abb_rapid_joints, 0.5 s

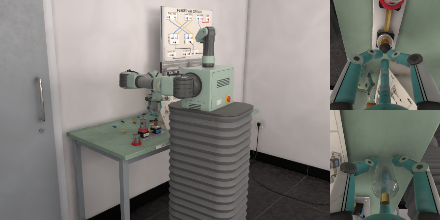R joints 72 60 -98 135 -142 97 79, 329 -259 21, 0 0 -100, -86 50 0, 32, tips 0 -23 147, 21 12 146, -21 12 146. L joints 91 3 -94 94 -123 104 89, 435 -77 133, 0 0 -100, 87 50 0, 11, tips 0 14 147, 12 -7 146, -12 -7 146. Torso joints 381. Base. Camera -776 1480 632, 57 -79 -23, -81 -59 0
T_ROB_R: MoveAbsJ [72.2,59.6,-97.6,134.6,-142.4,96.5,78.5], vmax, fine, tool0;
T_ROB_R: g_MoveTo 31.9;
T_ROB_R: Set_thumb [0.0,-23.3,146.6];
T_ROB_R: Set_index [21.1,11.9,146.5];
T_ROB_R: Set_middle [-21.0,12.2,146.0];
T_ROB_L: MoveAbsJ [90.9,2.6,-93.6,94.0,-122.6,104.5,88.7], vmax, fine, tool0;
T_ROB_L: g_MoveTo 11.3;
T_ROB_L: Set_thumb [0.0,13.8,146.7];
T_ROB_L: Set_index [11.8,-6.8,146.2];
T_ROB_L: Set_middle [-11.7,-6.9,146.1];
Set_torso [381.0];
Set_base [0.0,0.0,0.0];

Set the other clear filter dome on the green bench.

T_ROB_R: MoveAbsJ [72.1,59.2,-97.5,134.4,-142.4,96.6,78.7], vmax, fine, tool0;
T_ROB_R: g_MoveTo 17.1;
T_ROB_R: Set_thumb [0.0,-15.9,143.6];
T_ROB_R: Set_index [12.4,5.7,142.6];
T_ROB_R: Set_middle [-13.2,7.7,142.6];
T_ROB_L: MoveAbsJ [90.6,2.8,-93.8,94.1,-122.8,104.2,88.7], vmax, fine, tool0;
T_ROB_L: g_MoveTo 11.5;
T_ROB_L: Set_thumb [0.0,14.0,146.7];
T_ROB_L: Set_index [11.5,-6.7,146.3];
T_ROB_L: Set_middle [-11.9,-7.2,146.3];
Set_base [0.1,0.0,0.0];
